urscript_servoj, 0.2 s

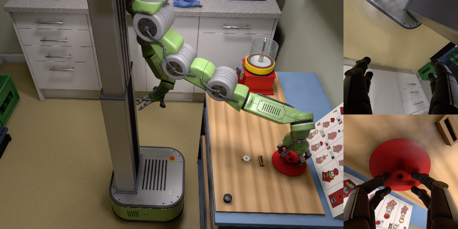R joints 19 34 26 21 41 -90 -131, 650 -334 897, 18 19 -97, -71 70 0, 46, tips 19 -32 147, 18 31 147, -18 31 147, -18 -31 146. L joints -3 -42 44 24 147 63 -151, -1 256 612, -44 24 -87, -80 -55 25, 126, tips 18 74 147, 18 -74 147, -18 -74 147, -18 74 147. Torso joints 827. Base. Camera 176 -1183 1939, -2 71 -70, 100 4 1
servoj([0.3355, 0.5929, 0.4597, 0.3711, 0.7100, -1.5731, -2.2867]) # right
rq_move(161) # right
set_thumb([0.019, -0.032, 0.147]) # right
set_index([0.018, 0.031, 0.147]) # right
set_middle([-0.018, 0.031, 0.147]) # right
set_ring([-0.018, -0.031, 0.146]) # right
servoj([-0.0477, -0.7321, 0.7604, 0.4154, 2.5689, 1.0983, -2.6298]) # left
rq_move(0) # left
set_thumb([0.018, 0.074, 0.147]) # left
set_index([0.018, -0.074, 0.147]) # left
set_middle([-0.018, -0.074, 0.147]) # left
set_ring([-0.018, 0.074, 0.147]) # left
set_torso([0.827])
set_base([0.000, 0.000, 0.0000])

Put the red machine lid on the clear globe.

servoj([0.3345, 0.5916, 0.4542, 0.3730, 0.7056, -1.5632, -2.2908]) # right
rq_move(160) # right
set_middle([-0.018, 0.032, 0.147]) # right
set_ring([-0.018, -0.031, 0.147]) # right
set_base([0.000, 0.000, -0.0001])
